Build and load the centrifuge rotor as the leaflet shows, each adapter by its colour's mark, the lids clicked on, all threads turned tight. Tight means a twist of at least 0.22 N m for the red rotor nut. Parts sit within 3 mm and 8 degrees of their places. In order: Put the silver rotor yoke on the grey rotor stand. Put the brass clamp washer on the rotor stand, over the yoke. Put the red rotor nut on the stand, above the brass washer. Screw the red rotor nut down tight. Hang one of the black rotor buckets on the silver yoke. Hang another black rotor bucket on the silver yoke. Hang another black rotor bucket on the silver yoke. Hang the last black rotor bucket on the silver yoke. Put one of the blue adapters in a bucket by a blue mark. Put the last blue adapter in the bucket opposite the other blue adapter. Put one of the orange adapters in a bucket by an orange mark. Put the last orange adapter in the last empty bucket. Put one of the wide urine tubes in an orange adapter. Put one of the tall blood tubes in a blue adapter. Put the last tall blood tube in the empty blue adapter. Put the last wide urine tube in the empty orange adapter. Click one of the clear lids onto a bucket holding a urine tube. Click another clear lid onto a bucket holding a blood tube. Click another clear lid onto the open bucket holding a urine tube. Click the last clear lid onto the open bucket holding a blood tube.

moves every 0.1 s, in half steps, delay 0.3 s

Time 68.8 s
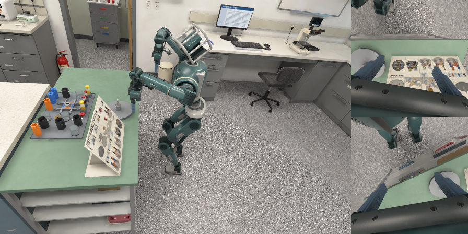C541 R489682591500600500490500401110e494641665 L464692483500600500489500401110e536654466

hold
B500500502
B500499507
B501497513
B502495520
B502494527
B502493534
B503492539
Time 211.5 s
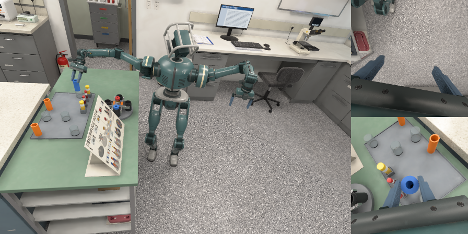C541 R342713562484579441403500526038e404686645 L633692510500600500600500490110e650654582

R576500500500464500500e513512515
R576502500500462500500e511514512
R573502499499464498500
R573504499501464497500
R573504502502464499500
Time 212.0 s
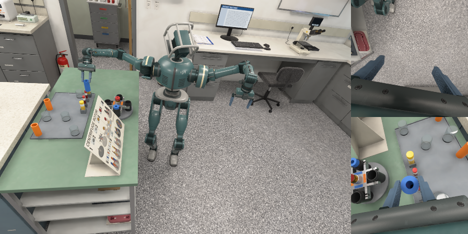C541 R363712562504579439400499492038e408689649 L633692510500600500600500490110e650654582

R573502502500464500500
R573502502499464498500e506514506
R571502503499464498500e504516502
R571502503500464500500e499508498
R573502502500464500500e500504500
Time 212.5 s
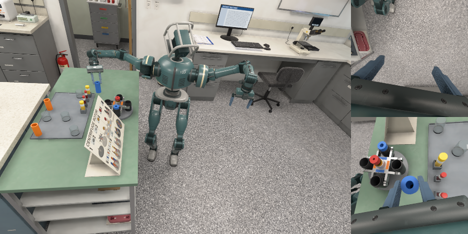C541 R383712562525579444409499458038e410692652 L633692510500600500600500490110e650654582

R574502504500464500500e499508498
R571502503499464498500
R569504504501466497500
R569502504500466500500
R563504505500468500500
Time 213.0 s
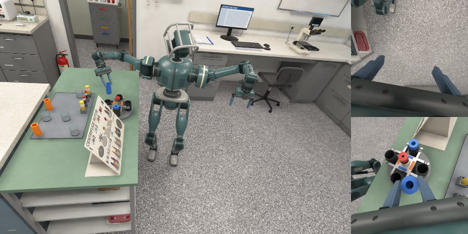C541 R403713563542579456429499430038e410694652 L634692510500600500600500490110e650654582

R549508504500474500500
R533510502500484500500
R516506500499492498500
R504502500
hold
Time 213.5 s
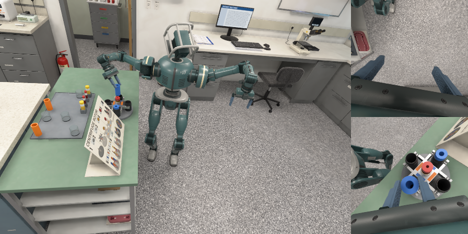C541 R419715564553579470451499413038e409694650 L633692510500600500600500490110e650654582

hold
R500502500
R497504499503500501500
R497508499e497506495
R500512500
R501518502
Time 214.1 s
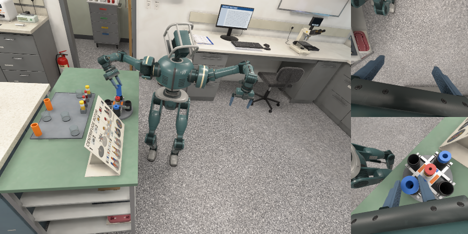C541 R421716564554579471453499412038e409695650 L633692510500600500600500490110e650654582

R501524502
R500532500
R500538500
R500540500
R498542501
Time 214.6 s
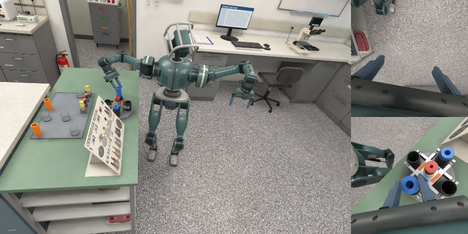C541 R420721564554579471453500412038e409696651 L633692510500600500600500490110e650654582

R500540500
R500538500e505510504
R500528500
R500516500
hold
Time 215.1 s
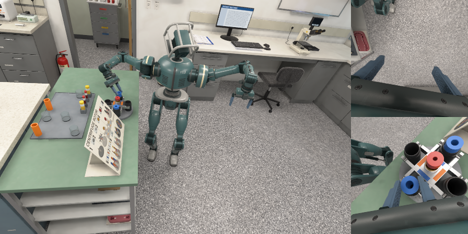C541 R420733564554579471453500412038e411697652 L633692510500600500600500490110e650654582

hold
R498502501
hold
R500502500500500500512
hold
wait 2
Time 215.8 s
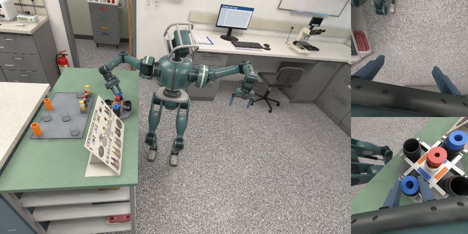C541 R420735564554579471453500412038e411697652 L634692510500600500600500490110e650654582

R500496500
R497472499500502500500
R489450497500506500500
R468460488500518500500
R444482479500530500504e495498496
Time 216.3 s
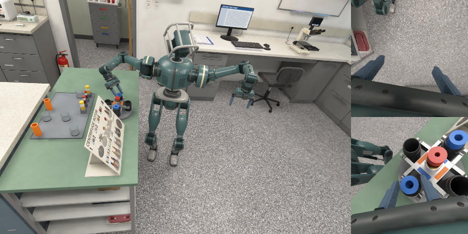C541 R420735564554579471453500412050e411697652 L633692510500600500600500490110e650654582

R429494476500536500500e494500494
R426500476500536500500e493500492
R428502475500536500500e492498491
R428502475500538500500e491494492
R429504476501538502500e490494490
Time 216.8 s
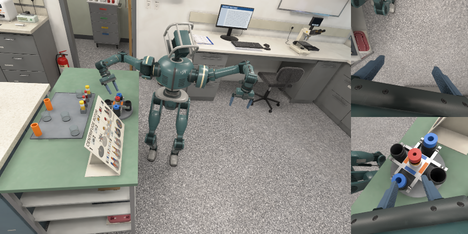C541 R409727560547579461436500423054e410696651 L633692510500600500600500490110e650654582

R427502477501538502500e491500489
R427500477498538501500
R427502477498538501500
R428504479501536502500
R425502478501538502500
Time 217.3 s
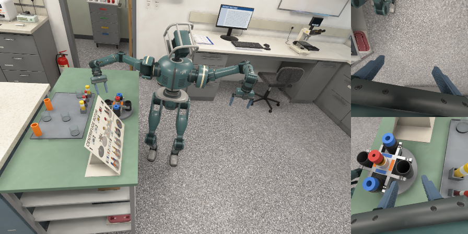C541 R389728553531579448414500450054e407695648 L634692510500600500600500490110e650654582

R425502478500538500500
R426502480498536501500e483494478
R426502480499538503500e482496476
R426500480501538502500e484496477
R426500480500538500500
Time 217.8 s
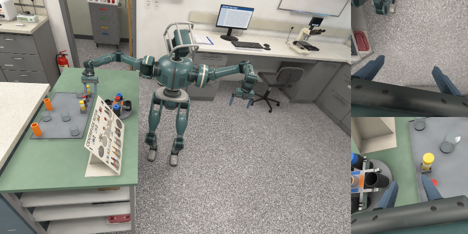C541 R367728547509579439401501486054e402692643 L633692510500600500600500490110e650654582

R426502480498538501500
R427504482501536502500
R427500482501536502500
R426502483501538502500
R426502483499538503500
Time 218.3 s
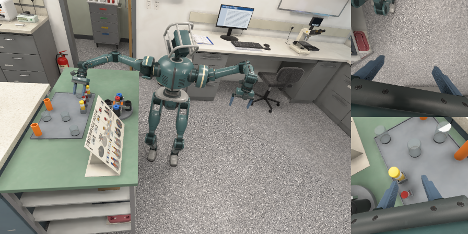C541 R349729542489579440402501519054e398690636 L633692510500600500600500490110e650654582

R428502484498538501500e480498454
R428500484500538500500e480500449
R427500485501538502500e482498441
R428500484501538502500e485498437
R428502484501538502500
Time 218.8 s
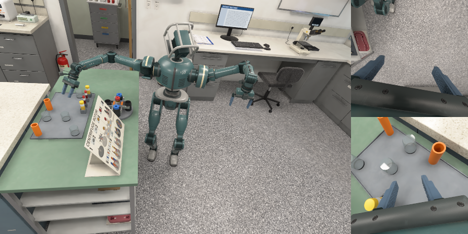C541 R329729537469579447414500551054e393687625 L634692510500600500600500490110e650654582

R429502485501536502500
R429502485501536502500
R435502487499534503500
R450508490501528502500
R465512495501520502500
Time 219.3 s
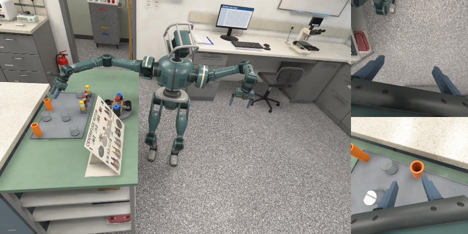C541 R309729532452579462438500578054e389687606 L633692510500600500600500490110e650654582

R482510497
hold
hold
hold
R500520500500502500500
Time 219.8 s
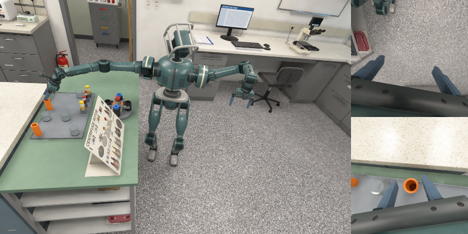C541 R297732529445579473456500590054e389688587 L633692510500600500600500490110e650654582

R500540500
R500540500
R500526500
R502512499
hold
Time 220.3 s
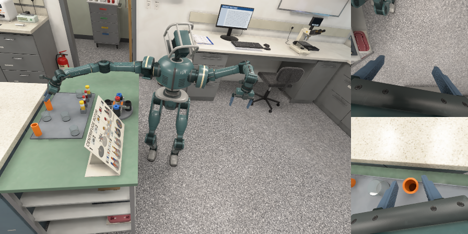C541 R297737529444579473457500590054e389690586 L633692510500600500600500490110e650654582

hold
R500498500500500500460
R500498500500500500460
R500500500500500500460
R500500500500500500460
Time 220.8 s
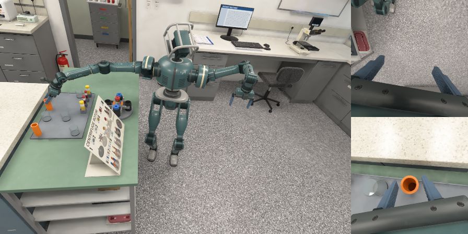C541 R297740529444579473457500590054e389690586 L633692510500600500600500490110e650654582

R500500500500500500490
R500500500500500500490
R500498500500500500490
R500490500
R500478500
R500466500
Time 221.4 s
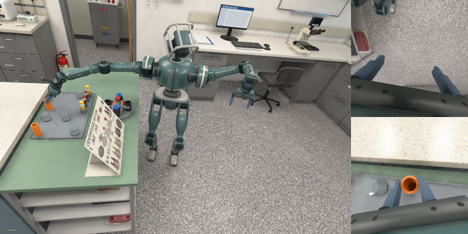C541 R297739529444579473457500590038e389690586 L633692510500600500600500490110e650654582

R500464500
R500478500
hold
hold
hold
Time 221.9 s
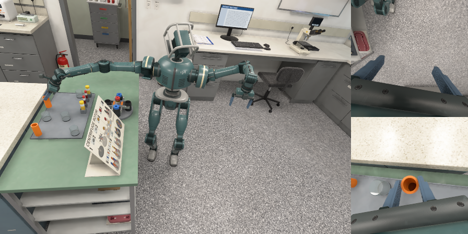C541 R297732529444579473457500590038e389688587 L634692510500600500600500490110e650654582

hold
R526488501500490500500
R556478505502478499500
R578470511499470498500
R591468510499466498500
R596466510502464499500
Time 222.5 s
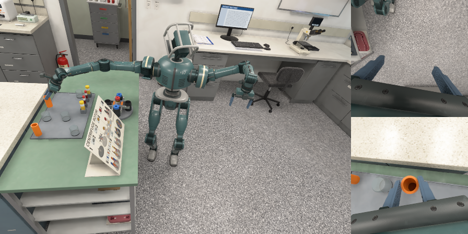C541 R300731529446579471452499588038e389688591 L633692510500600500600500490110e650654582

R596464510502464499500e514506577 Le501500502
R596464510499464498500
R596466510499462498500
R597466511501462497500
R598464510501464497500
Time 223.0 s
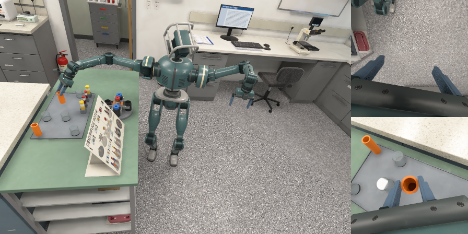C541 R325721532457579456427499569038e391687617 L633692510500600500600500490110e650654582

R598468510500464500500e519512540
R599476512500462500500e520514542
R598488513499462498500e520512535
R598498513500462500500e521510536
R598502510500464500500e520510530
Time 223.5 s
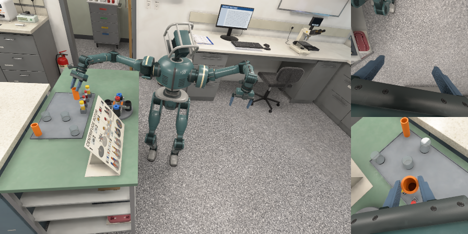C541 R351712536474579444408498540038e396688631 L633692510500600500600500490110e650654582

R599506512502464499500e518518527
R599506512499462498500
R597510516499464498500
R596506514500464500500
R589506514500466500500e514514517
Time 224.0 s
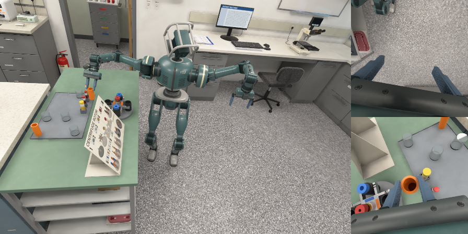C541 R378712539494579439400498508038e401692641 L633692510500600500600500490110e650654582

R570510510499474498500e511516512
R549514509501482497500
R525510504502488499500
hold
R502500499
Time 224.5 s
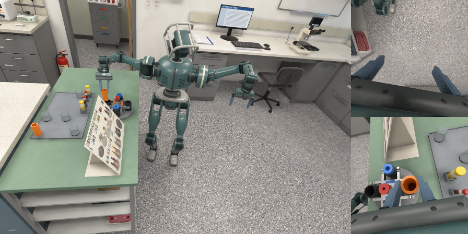C541 R400715543511578439402498479038e406695647 L634692510500600500600500490110e650654582

hold
hold
R500502500
R501504497
R501508497
R502514499
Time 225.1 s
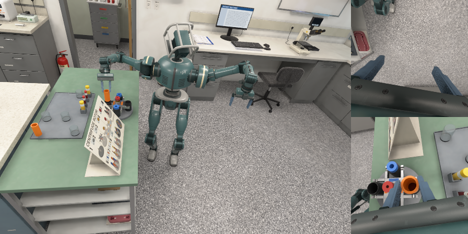C541 R402715543514579440403498476038e406695647 L633692510500600500600500490110e650654582

R500524500
R498534501
R500542500
R501546502e508512507
R501548502e508512507
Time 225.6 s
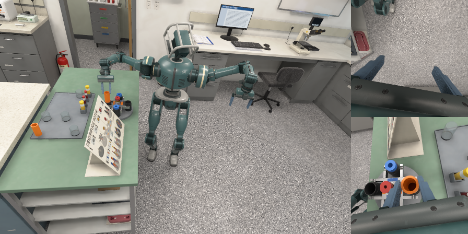C541 R402720543514579440403498476038e407695648 L633692510500600500600500490110e650654582

R500546500
R500538500
R501524502
R501512502
hold
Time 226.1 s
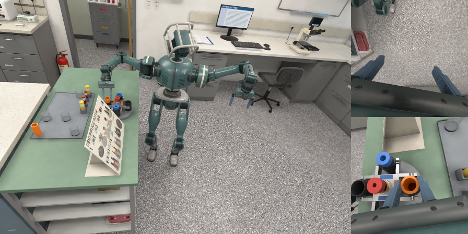C541 R402732543514579440403498476038e409697650 L633692510500600500600500490110e650654582

R500502500500500500500
hold
R500502500500500500512
hold
hold
hold
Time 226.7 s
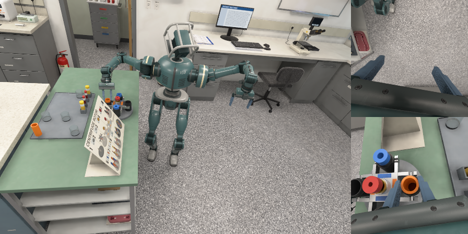C541 R402734543513578439403498476038e409697650 L634692510500600500600500490110e650654582

R500496500
R500478500
R500454500
R500430500e491502489
R499416498
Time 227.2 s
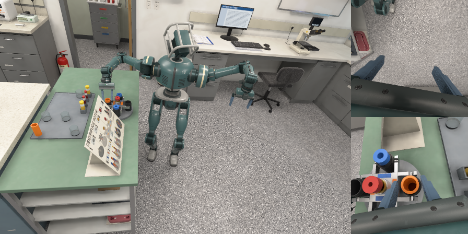C541 R402734543513578440403498476050e409697650 L633692510500600500600500490110e650654582

R499408498
R500404500
R500404500e474488467
R501404497499500498500e470492460
R501416497
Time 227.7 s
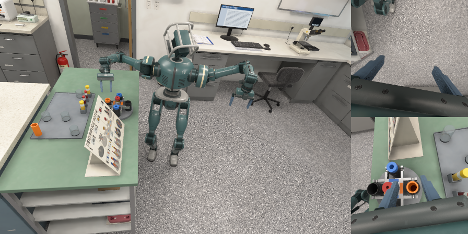C541 R402713543513579440403498476050e406695647 L633692510500600500600500490110e650654582

R499432498
R500458500
hold
hold
hold
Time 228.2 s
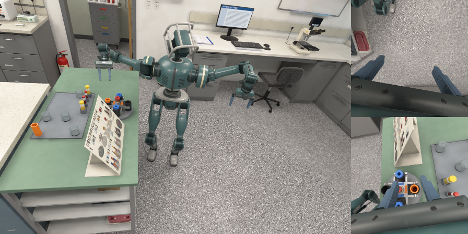C541 R402690543514578439403498476050e399692638 L634692510500600500600500490110e650654582

hold
B501500500
B506501500
B516504500
B528507500
B539510500
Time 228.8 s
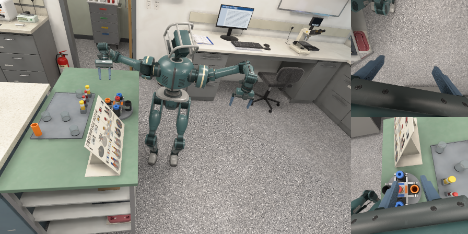C541 R402690543514578439403498476050e399691637 L633692510500600500600500490110e650654582

B548512500
B555513499
B560514499
B562515500
B561515500
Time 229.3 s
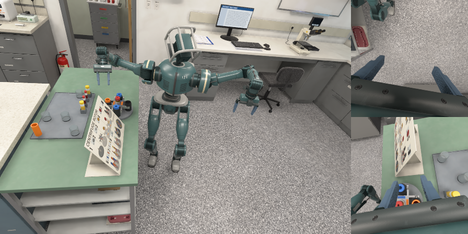C541 R405690523514578439403498476050e401691620 L636692490500600499600500490110e653654565

B558514500
B552513500
B544511500
B535508499
B524505499
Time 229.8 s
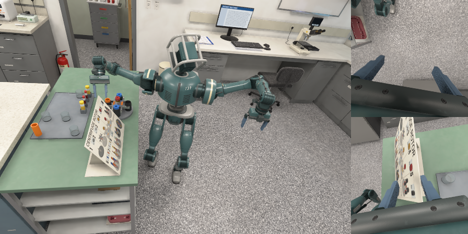C541 R410690489514578439403498476050e406691586 L641692456500600500600500490110e657654531

B512503500
hold
hold
hold
hold
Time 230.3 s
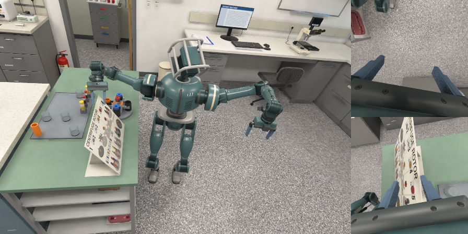C541 R412690475514578439403498476050e409691569 L643692441500600500600500490110e659654513

hold
hold
hold
R472502495500510500504
R440502493500520500500
R416504491500528500500
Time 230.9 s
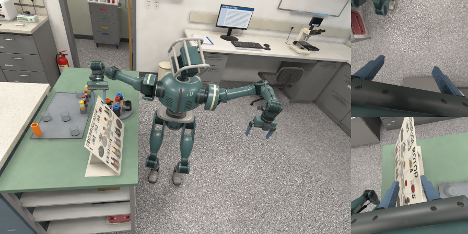C541 R412690475514578439403498476050e409691569 L643692442500600500600500490110e660654513

R402510490500534500500
R396524491500538500500e497498495
R393538490500538500500
R393546490501536502500
R396548491501536502500
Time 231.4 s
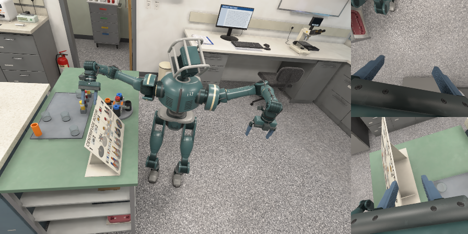C541 R395691473502578438400499496054e408689569 L643692442500600500600500490110e660654513

R396550491500538500500
R394550492500538500500e486496476
R394550492501538502500e482498469
R394550492501538502500e482494462
R397548493500538500500e481494455
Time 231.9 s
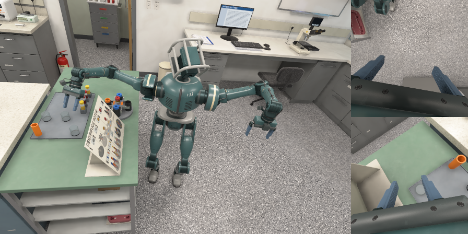C541 R366702470481579441405500530054e407687566 L643692442500600500600500490110e659654513

R397548493500538500500e480500449
R397548493499536503500
R397548493499536503500
R401546492501536502500
R405544492501536502500
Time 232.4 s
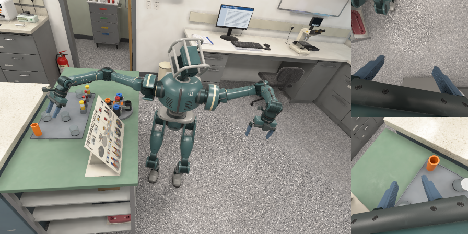C541 R337716468463579452421500561054e402686554 L643692442500600500600500490110e660654513

R428540495501528502500
R452534497498518501500
R476520498
R492506498
R498500501501502502500
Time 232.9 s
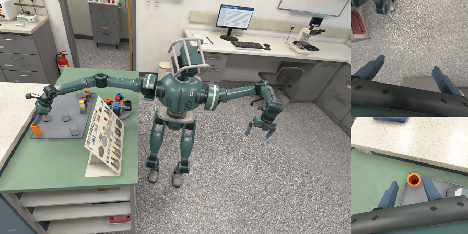C541 R312729466450579466444500583054e398687533 L643692442500600500600500490110e660654513

hold
hold
hold
hold
hold
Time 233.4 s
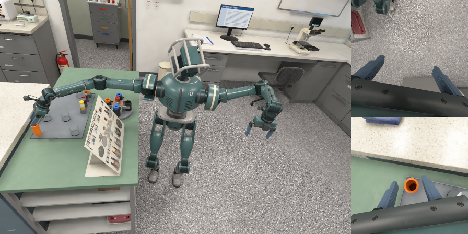C541 R309731466448579467447500585054e398687529 L643692442500600500600500490110e660654513

hold
hold
R500522500500498500500
R499544498
R497542499
R499526498
R502512499
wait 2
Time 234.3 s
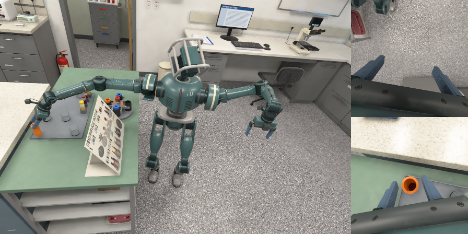C541 R308738466448579467447500585054e398688528 L643692442500600500600500490110e660654513

R500498500500500500460
R500498500500500500460
R500500500500500500460
R500500500500500500460
R500500500500500500490
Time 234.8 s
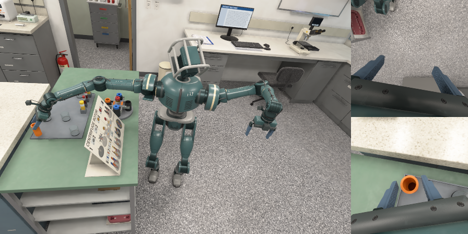C541 R308740466448579467447500585049e398689528 L643692442500600500600500490110e660654513

R500500500500500500490
R500498500500500500490
R499484498
R499468498
R500450500
R501440502
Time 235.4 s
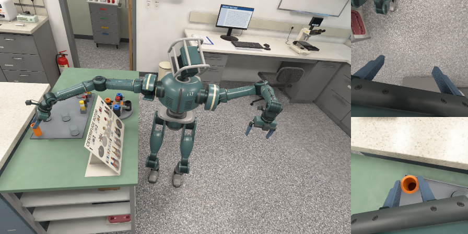C541 R308739466448579467447500585038e398689528 L643692442500600500600500490110e660654513

R502438499
R500446500499500498500
R500468500
R499490498
hold
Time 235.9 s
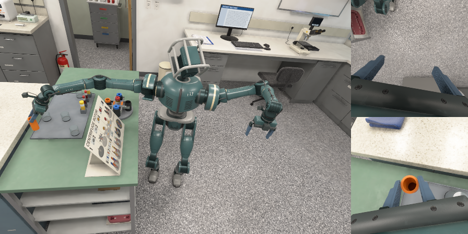C541 R309724466448579467447500585038e398687528 L643692442500600500600500490110e660654513

R500500500
hold
B499500500
B495499500
B486496500
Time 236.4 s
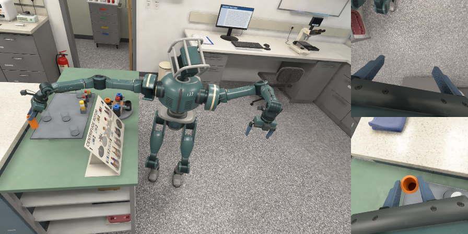C541 R308722466448579467447501585038e398686527 L643692442500600500600500490110e660654513

B476494500
R499500505500500500500 B467492500
R499498503 B459490499
B452488499
B446486500
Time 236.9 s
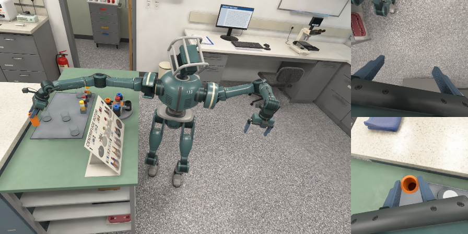C541 R307722473448579467447500585038e397686533 L642692449500600500600500490110e659654519

B441485500
B437484499
B435484499
B435484499
B436484500
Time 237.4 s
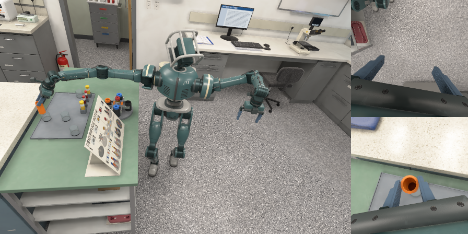C541 R303722503448579467447500585038e393686561 L637692479500600500599500490110e655654547

B439484500
B443485500
B448487499
B454489499
B462491499
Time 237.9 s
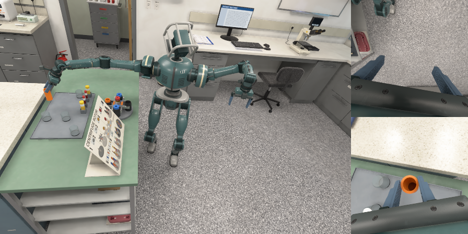C541 R297722540448579467447500585038e388686597 L632692515500600499599500490110e649654583

B470492500
B479494500
B489497500
hold
hold
